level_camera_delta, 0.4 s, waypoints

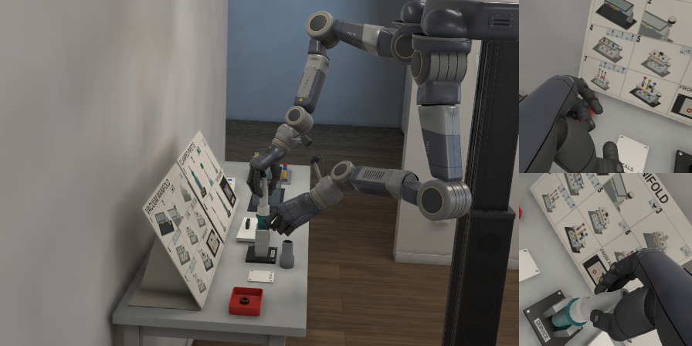R 35 626 1917, 0 100 0, -91 0 -42, 16, tips 15 30 124, 23 61 125, 6 61 125, -10 43 56, -22 42 51. L 71 660 1722, -36 80 48, 80 0 61, 23, tips 16 -20 106, 17 -74 108, 6 -44 74, -10 -40 66, -21 -39 59. Base. Camera 831, 1 28 96, 100 -3 0

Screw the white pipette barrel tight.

R499500499499564500485t503520494i498489496m499491496r500499500l500500500 L500500500500500500501t500500500i500500500m500500500r500500500l501500500 B500500500
